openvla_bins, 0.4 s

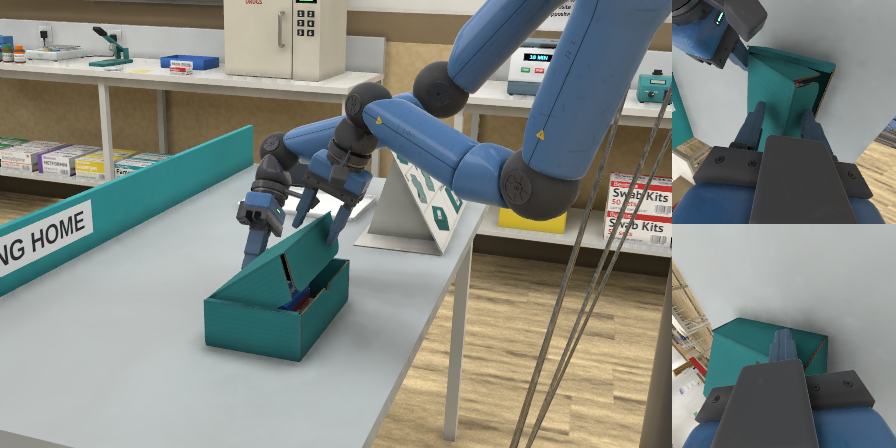R -150 73 1341, -20 93 -31, 22 36 91, 0. L -33 7 1251, -38 84 39, 87 46 -15, 52. Base. Camera 546, 2 -95 -31

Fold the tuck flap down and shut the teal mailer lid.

128 128 128 128 128 128 0 136 145 131 141 117 163 140 128 128 128
